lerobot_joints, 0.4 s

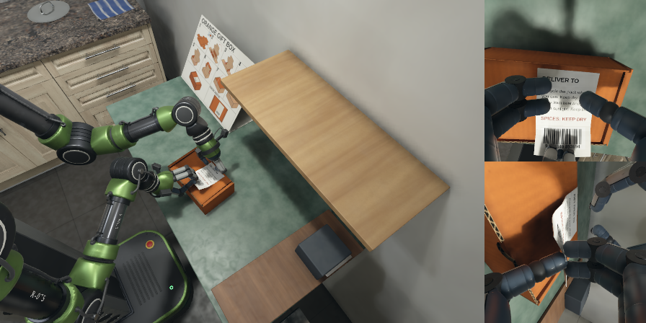R joints -44 -13 116 -21 -94 45, 451 -54 105, 87 -14 -47, 48 8 87, 0, tips 0 -7 129, 12 6 130, -12 6 130. L joints -23 14 95 34 -84 124, 529 -40 108, 5 -3 -100, 13 -99 3, 26, tips 0 22 130, 12 -21 131, -12 -21 131. Torso joints 754. Base. Camera 328 -500 925, 31 43 -85, 83 -56 1
{"right_j1.pos": -44.5, "right_j2.pos": -13.3, "right_j3.pos": 116.3, "right_j4.pos": -21.4, "right_j5.pos": -94.0, "right_j6.pos": 45.0, "right_grip.pos": 0, "right_thumb_x.pos": 0.0, "right_thumb_y.pos": -7.0, "right_thumb_z.pos": 128.6, "right_index_x.pos": 11.5, "right_index_y.pos": 6.3, "right_index_z.pos": 129.6, "right_middle_x.pos": -11.5, "right_middle_y.pos": 5.9, "right_middle_z.pos": 130.3, "left_j1.pos": -23.4, "left_j2.pos": 14.1, "left_j3.pos": 95.2, "left_j4.pos": 33.9, "left_j5.pos": -83.6, "left_j6.pos": 123.8, "left_grip.pos": 21, "left_thumb_x.pos": 0.0, "left_thumb_y.pos": 22.2, "left_thumb_z.pos": 129.7, "left_index_x.pos": 11.5, "left_index_y.pos": -21.0, "left_index_z.pos": 130.6, "left_middle_x.pos": -11.5, "left_middle_y.pos": -21.2, "left_middle_z.pos": 130.5, "t1.pos": 753.7, "forward.pos": 0.0, "left.pos": 0.0, "turn_left.pos": 0.0}

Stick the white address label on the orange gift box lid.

{"right_j1.pos": -45.6, "right_j2.pos": -13.2, "right_j3.pos": 116.0, "right_j4.pos": -21.6, "right_j5.pos": -94.2, "right_j6.pos": 46.0, "right_grip.pos": 0, "right_thumb_x.pos": 0.0, "right_thumb_y.pos": -2.5, "right_thumb_z.pos": 125.9, "right_index_x.pos": 11.5, "right_index_y.pos": 1.7, "right_index_z.pos": 126.9, "right_middle_x.pos": -11.5, "right_middle_y.pos": 2.1, "right_middle_z.pos": 128.2, "left_j1.pos": -23.6, "left_j2.pos": 12.9, "left_j3.pos": 92.5, "left_j4.pos": 34.1, "left_j5.pos": -80.3, "left_j6.pos": 121.8, "left_grip.pos": 21, "left_thumb_x.pos": 0.0, "left_thumb_y.pos": 22.2, "left_thumb_z.pos": 129.8, "left_index_x.pos": 11.5, "left_index_y.pos": -20.7, "left_index_z.pos": 130.4, "left_middle_x.pos": -11.5, "left_middle_y.pos": -20.8, "left_middle_z.pos": 131.2, "t1.pos": 753.7, "forward.pos": 0.0, "left.pos": 0.1, "turn_left.pos": 0.0}
